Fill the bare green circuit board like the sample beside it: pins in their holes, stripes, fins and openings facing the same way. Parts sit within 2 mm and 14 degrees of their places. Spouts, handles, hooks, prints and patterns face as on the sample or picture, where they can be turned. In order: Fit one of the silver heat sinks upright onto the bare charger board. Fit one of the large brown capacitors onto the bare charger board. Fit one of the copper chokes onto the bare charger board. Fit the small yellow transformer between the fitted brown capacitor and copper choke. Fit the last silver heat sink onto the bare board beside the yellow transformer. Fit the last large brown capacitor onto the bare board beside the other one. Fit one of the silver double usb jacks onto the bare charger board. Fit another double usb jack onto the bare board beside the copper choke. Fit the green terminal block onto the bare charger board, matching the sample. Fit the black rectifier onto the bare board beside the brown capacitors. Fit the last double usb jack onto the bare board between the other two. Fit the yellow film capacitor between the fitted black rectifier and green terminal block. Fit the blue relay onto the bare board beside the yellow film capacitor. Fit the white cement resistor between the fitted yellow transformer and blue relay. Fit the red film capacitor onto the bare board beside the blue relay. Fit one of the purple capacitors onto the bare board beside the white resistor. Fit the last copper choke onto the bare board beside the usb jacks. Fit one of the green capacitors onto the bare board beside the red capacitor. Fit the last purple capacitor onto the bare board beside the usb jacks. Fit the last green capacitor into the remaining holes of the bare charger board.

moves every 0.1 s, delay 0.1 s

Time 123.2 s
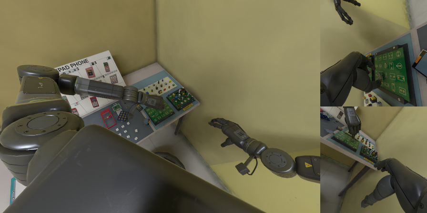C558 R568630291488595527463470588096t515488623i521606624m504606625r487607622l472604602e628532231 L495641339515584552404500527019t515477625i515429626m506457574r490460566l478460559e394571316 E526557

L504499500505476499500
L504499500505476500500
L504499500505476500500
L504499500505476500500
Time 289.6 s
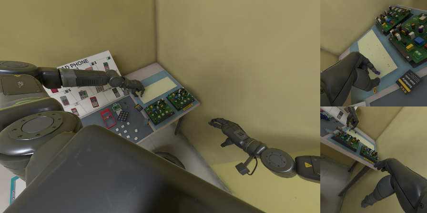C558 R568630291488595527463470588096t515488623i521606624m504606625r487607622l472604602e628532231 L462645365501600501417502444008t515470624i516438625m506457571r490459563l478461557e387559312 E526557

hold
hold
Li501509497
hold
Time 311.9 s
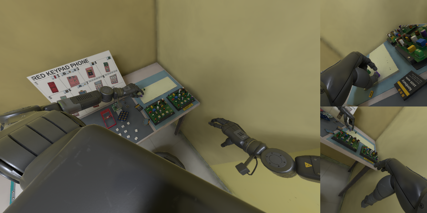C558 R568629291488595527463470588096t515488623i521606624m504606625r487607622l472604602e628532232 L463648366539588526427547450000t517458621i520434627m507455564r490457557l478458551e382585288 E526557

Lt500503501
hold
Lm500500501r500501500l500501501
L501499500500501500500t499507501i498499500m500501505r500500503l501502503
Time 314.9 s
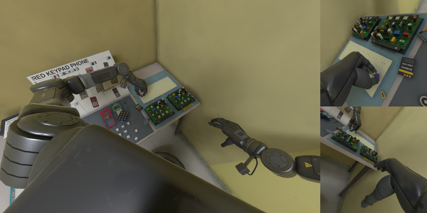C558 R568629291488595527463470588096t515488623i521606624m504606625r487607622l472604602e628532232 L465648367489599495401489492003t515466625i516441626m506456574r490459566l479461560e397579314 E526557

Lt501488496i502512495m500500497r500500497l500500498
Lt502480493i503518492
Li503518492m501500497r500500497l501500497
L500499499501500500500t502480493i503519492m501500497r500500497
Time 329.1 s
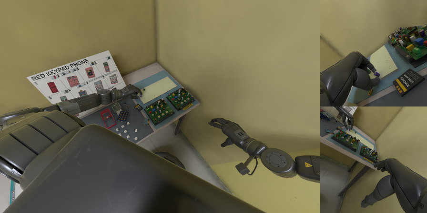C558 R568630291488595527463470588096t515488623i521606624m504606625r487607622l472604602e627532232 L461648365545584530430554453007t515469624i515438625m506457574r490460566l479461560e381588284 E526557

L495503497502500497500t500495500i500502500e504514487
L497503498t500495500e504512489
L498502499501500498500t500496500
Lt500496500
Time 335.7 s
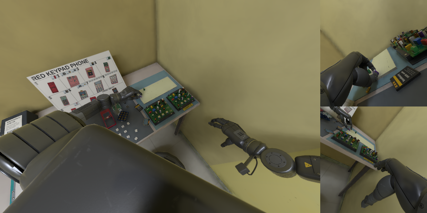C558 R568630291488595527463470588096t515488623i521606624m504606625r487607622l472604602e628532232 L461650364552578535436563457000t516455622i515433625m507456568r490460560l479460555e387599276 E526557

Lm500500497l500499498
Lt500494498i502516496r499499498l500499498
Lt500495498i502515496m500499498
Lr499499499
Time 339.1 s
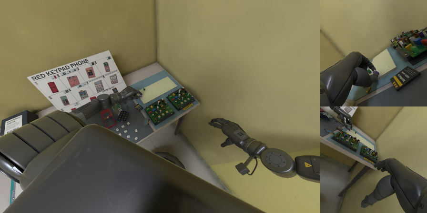C558 R568630291488595527463470588096t515488623i521606624m504606625r487607622l472604602e628532232 L461649364552578535436563456000t516456622i515434626m507455563r490457556l478458551e386598276 E526557

Lt501490496i503517495
L499500499501500499500t501488495i503520494e504508493
L498500498502500498500i503520493e507512489
L497500497502500498500t501487495i503521493e506510490
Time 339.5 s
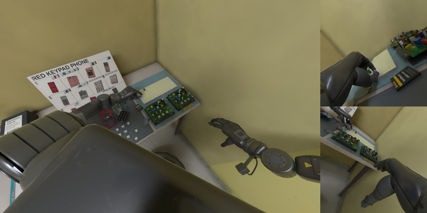C558 R568629291488595527463470588096t515488623i521606624m504606625r487607622l472604602e628532232 L461649364553577536436564457000t516456622i515434626m507455563r490457556l478458551e387600275 E526557

L497500497501500498500e505508491
L497500497501500498500e505507492
L497500497e504505493
hold
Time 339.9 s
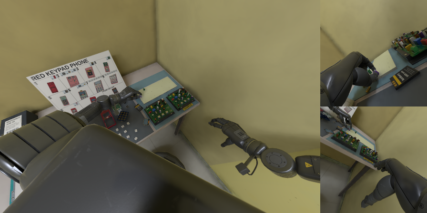C558 R568629290488595527463470588096t515488623i521606624m504606625r487607622l472604602e628531231 L460649364555575537438566458000t516454622i515433626m507455563r490457556l478458551e390604271 E526557

hold
L496500497
L495500496e502503494
L495500496e503505493
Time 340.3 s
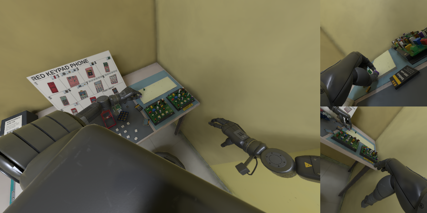C558 R568630290488595527463470588096t515488623i521606624m504606625r487607622l472604602e627532231 L460650364555575538438567459000t516454622i515432626m507455563r490457556l478458551e391605270 E526557

L495501496t501491495e502504494
L495501495t501491496
Lt501492496
L495501496
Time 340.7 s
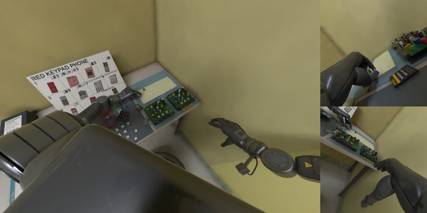C558 R568629290488595527463470588096t515488623i521606624m504606625r487607622l472604602e627531231 L459650363555574538438567459000t516452621i515431626m507455563r490457556l478458551e391606269 E526557

hold
hold
Lt500493497
hold
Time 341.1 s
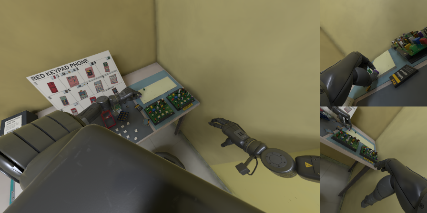C558 R568629290488595527463470588096t515488623i521606624m504606625r487607622l472604602e627531231 L459650363555574538438567459000t516452621i515431626m507455563r490457556l478458551e391606269 E526557

hold
hold
hold
L495502496t501494497
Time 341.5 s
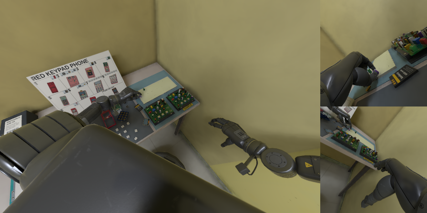C558 R568629290488595527463470588096t515488623i521606624m504606625r487607622l472604602e627531231 L459650363555574538438567459000t516452621i515431626m507455563r490457556l478458551e391606269 E526557

hold
hold
hold
hold
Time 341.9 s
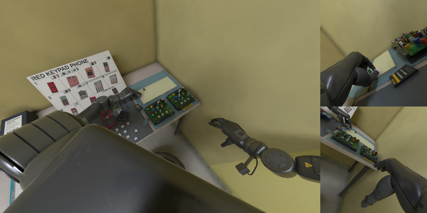C558 R568629290488595527463470588096t515488623i521606624m504606625r487607622l472604602e627531231 L459650363555574538438567459000t516452621i515430626m507455563r490457556l478458551e391606269 E526557

hold
hold
hold
Lt500495498i504525492
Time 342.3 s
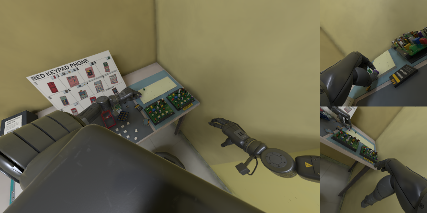C558 R568629290488595527463470588096t515488623i521606624m504606625r487607622l472604602e627531231 L459650363555574538438567459000t516452621i515430626m507455563r490457556l478458551e391606269 E526557

hold
hold
L496503496
hold
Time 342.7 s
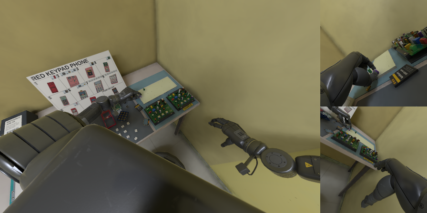C558 R568629290488595527463470588096t515488623i521606624m504606625r487607622l472604602e627531231 L459650363555574538438567459000t516452621i516430627m507455563r490457556l478458551e391606269 E526557

hold
hold
hold
hold
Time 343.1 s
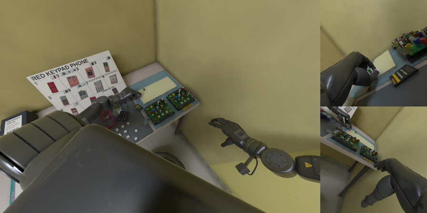C558 R568629290488595527463470588096t515488623i521606624m504606625r487607622l472604602e627531232 L459650363555574538438567459000t516452621i516430627m507455563r490457556l478458551e392606269 E526557

hold
hold
L496503496
hold
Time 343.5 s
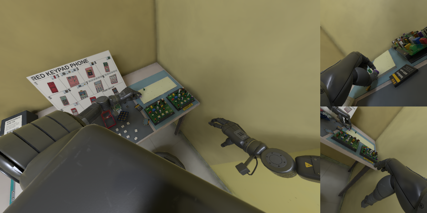C558 R568629290488595527463470588096t515488623i521606624m504606625r487607622l472604602e627531232 L459650363555574538439567459000t516452621i516430627m507455563r490457556l478458551e392606269 E526557

hold
Lt500496498
L495503495
hold
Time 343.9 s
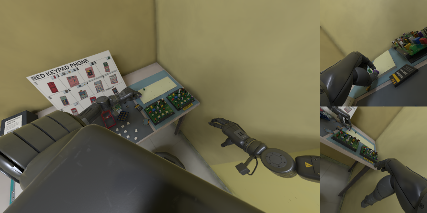C558 R568629290488595527463470588096t515488623i521606624m504606625r487607622l472604602e627531232 L459650363555574538439567459000t516452621i516430627m507455563r490457556l478458551e392606269 E526557

hold
Li502526491
hold
hold
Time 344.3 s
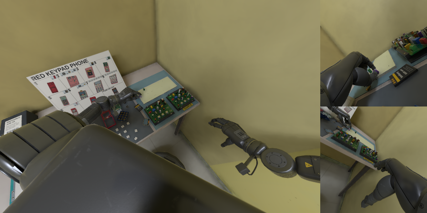C558 R568629290488595527463470588096t515488623i521606624m504606625r487607622l472604602e627531232 L459650363555574538439567459000t516452621i515430626m507455563r490457556l478458551e392606269 E526557

Lt501497499
hold
hold
hold
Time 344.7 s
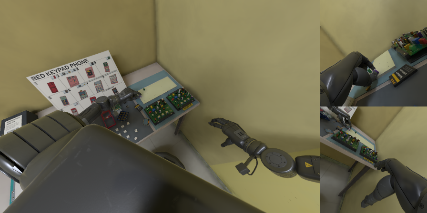C558 R568629291488595527463470588096t515488623i521606624m504606625r487607622l472604602e627531232 L459650363555574538438567459000t516452621i514430626m507455563r490457556l478458551e391606269 E526557

hold
hold
hold
hold
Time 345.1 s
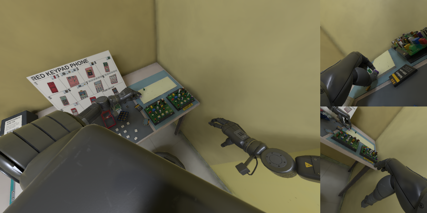C558 R568629291488595527463470588096t515488623i521606624m504606625r487607622l472604602e627531232 L459650363555574538438567459000t516452621i514430626m507455563r490457556l478458551e391606269 E526557

hold
L495504496
hold
Lt500497499
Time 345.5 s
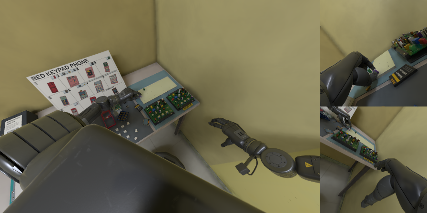C558 R568629291488595527463470588096t515488623i521606624m504606625r487607622l472604602e627531232 L459650363555574538438567459000t516452621i514430626m507455563r490457556l478458551e392606269 E526557

L495504496499500500500
hold
hold
Lt501498499i505527491
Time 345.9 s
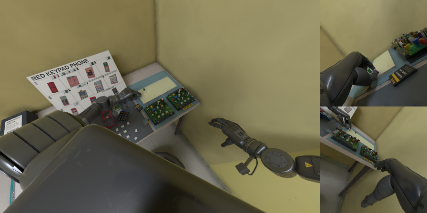C558 R568629291488595527463470588096t515488623i521606624m504606625r487607622l472604602e627531232 L459650363556574538439567459000t516452621i514430626m507455563r490457556l478458551e392607269 E526557

hold
hold
L495504496t500498499
hold
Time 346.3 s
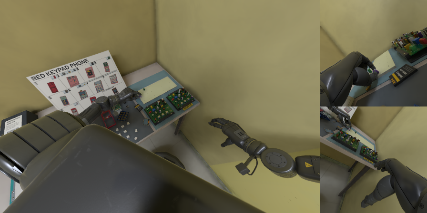C558 R568629290488595527463470588096t515488623i521606624m504606625r487607622l472604602e627531232 L459650363556574538439567459000t516452621i516430626m507455563r490457556l478458551e392607269 E526557

hold
hold
hold
hold
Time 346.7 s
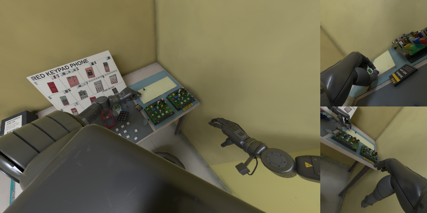C558 R568629291488595527463470588096t515488623i521606624m504606625r487607622l472604602e627531232 L459650363556574538439567459000t516452621i516430626m507455563r490457556l478458551e392607269 E526557

hold
hold
hold
hold
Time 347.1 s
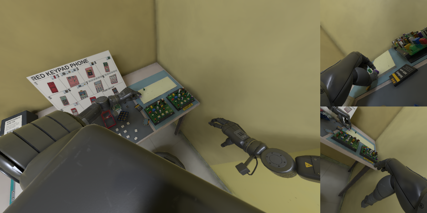C558 R568629291488595527463470588096t515488623i521606624m504606625r487607622l472604602e627531232 L459650363556574538439567459000t516452621i516430626m507455563r490457556l478458551e392607269 E526557

hold
L495505495
hold
hold
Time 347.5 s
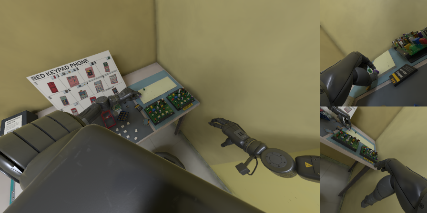C558 R568629291488595527463470588096t515488623i521606624m504606625r487607622l472604602e627531232 L459650363556574538439567459000t516452621i516430626m507455563r490457556l478458551e392607269 E526557

Lt501492496i503525492
hold
hold
Lt500495498i503526492
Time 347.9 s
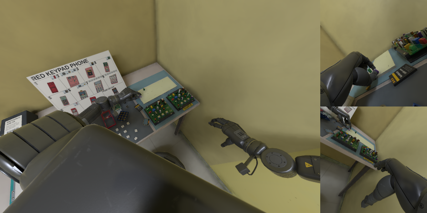C558 R568629291488595527463470588096t515488623i521606624m504606625r487607622l472604602e627531232 L459650363556574538439567459000t516449620i516429626m507455563r490457556l478458551e392607268 E526557

Lt500496499
Lt500497499
hold
hold
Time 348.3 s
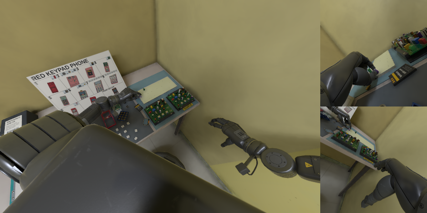C558 R568629291488595527463470588096t515488623i521606624m504606625r487607622l472604602e627531232 L459650363556574538439567459000t516449620i515429626m507455563r490457556l478458551e392607269 E526557

L497503498499500502500t500498499i501514497
L499501499498500503500t500500501i500501500
L500500500498500503500t500501500i500499500
L502499501498500503500t500502500i501499500
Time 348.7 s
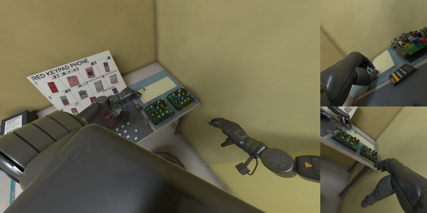C558 R568629291488595527463470588096t515488623i521606624m504606625r487607622l472604602e627531232 L459650363554575537437566458000t516449620i514428627m507455563r490457556l478458551e391605270 E526557

L503498502498500502500t500503500i501499500
L503498502499500501500t500504500i500498499
L503498502499500501500t500504501
L503498501t500504501i500499500
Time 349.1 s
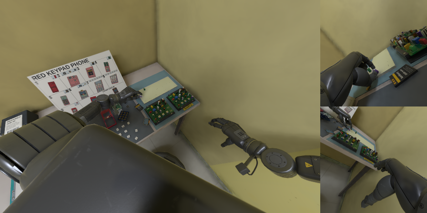C558 R568629291488595528463470588096t515488623i521606624m504606625r487607622l472604602e628531232 L460650364552578535435563456000t516452620i515425626m507455563r490457556l478458551e389603272 E526557

L503498501500500501500i500502500
L503499502499500501500i500504501
L503499502499500501500t500501500i500504501
L503498502499500502500i500503500
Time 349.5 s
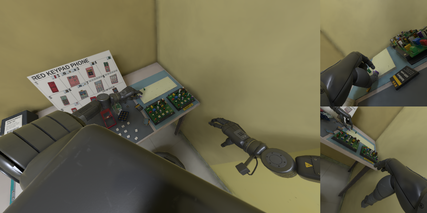C558 R568629291488595528463470588096t515488623i521606624m504606625r487607622l472604602e628531232 L461649364551579534435561456000t516456621i515426626m507455563r490457556l478458551e389602273 E526557

Lt499498499
L503498502
L503498502500500501500t500496499
L503498503
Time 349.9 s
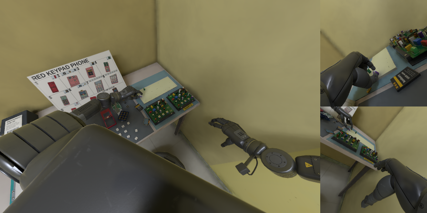C558 R568629291488595528463470588096t515488623i521606624m504606625r487607622l472604602e628531232 L461649364550580533434560455000t516457621i515429626m507455563r490457556l478458551e388600274 E526557

Lt500495498
L503499502t500493497
hold
Lt500492497
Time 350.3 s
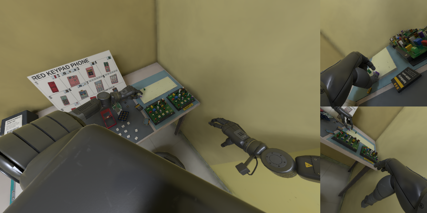C558 R568629291488595528463470588096t515488623i521606624m504606625r487607622l472604602e628531232 L461649364549581533433559455000t515458621i515429626m507455563r490457556l478458551e387599275 E526557

hold
L503498502500500500500t501492497
Lt501492497
Lt501491497
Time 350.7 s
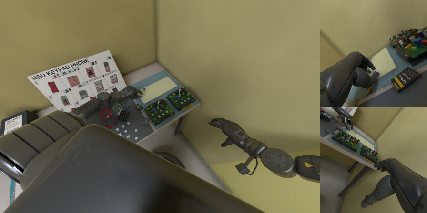C558 R568629291488595528463470588096t515488623i521606624m504606625r487607622l472604602e628531232 L461649365549581533433559455000t515456621i515429626m507455563r490457556l478458551e387599275 E526557

hold
Lt502491497
hold
hold
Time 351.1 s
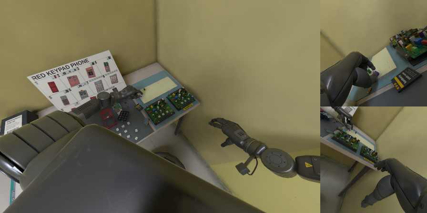C558 R568629291488595528463470588096t515488623i521606624m504606625r487607622l472604602e628531232 L461649365549581533433559455000t515455621i515429626m507455563r490457556l478458551e387599275 E526557

hold
hold
hold
hold
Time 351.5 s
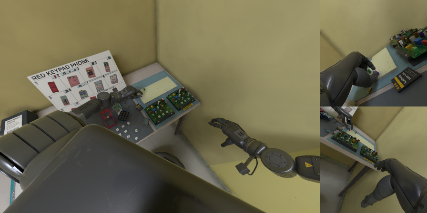C558 R568629291488595528463470588096t515488623i521606624m504606625r487607622l472604602e628531232 L461649365549581533433559455000t516454621i515429626m507455563r490457556l478458551e387599275 E526557

Lt501493497
hold
hold
Lt501494497
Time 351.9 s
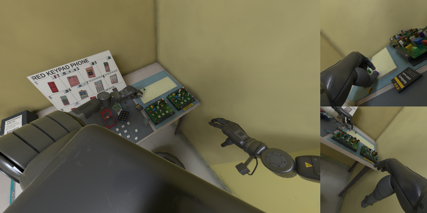C558 R568629291488595528463470588096t515488623i521606624m504606625r487607622l472604602e628531232 L461649365549581533433559455000t516453620i515429626m507455563r490457556l478458551e387599275 E526557

hold
Lt501495497
hold
Lt501496498
